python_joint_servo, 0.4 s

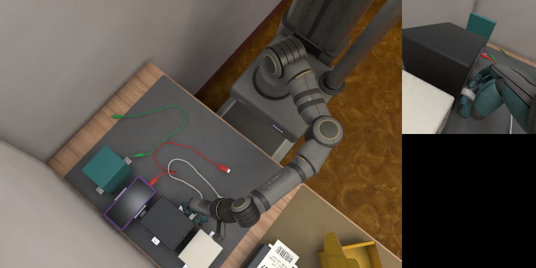R joints -67 88 -91 81 53 63 95, 595 81 42, 44 -1 -90, -2 -100 0, 11, tips 15 23 91, 14 56 92, 5 36 61. Torso joints 520. Base. Camera 649 143 1158, -24 -18 -96, -64 77 1
arm.servo_j([-1.170, 1.537, -1.584, 1.405, 0.927, 1.097, 1.662])
arm.gripper.move(0.011)
arm.move_thumb(0.015, 0.023, 0.091)
arm.move_index(0.014, 0.056, 0.092)
arm.move_middle(0.005, 0.036, 0.061)
torso.move(0.520)
base.move(0.000, 0.000, 0.000)

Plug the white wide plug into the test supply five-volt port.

arm.servo_j([-1.213, 1.510, -1.600, 1.463, 0.915, 1.096, 1.628])
arm.move_index(0.014, 0.056, 0.091)
arm.move_middle(0.005, 0.036, 0.062)
